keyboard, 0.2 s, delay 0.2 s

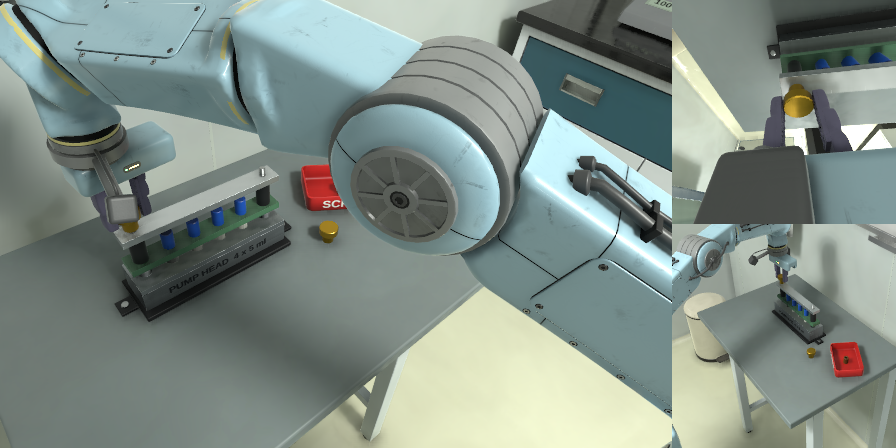R -215 374 378, 0 100 0, 68 0 73, 28. Camera 527, 6 69 72, 100 -8 0

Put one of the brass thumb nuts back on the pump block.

> a1 w5 e23 x27
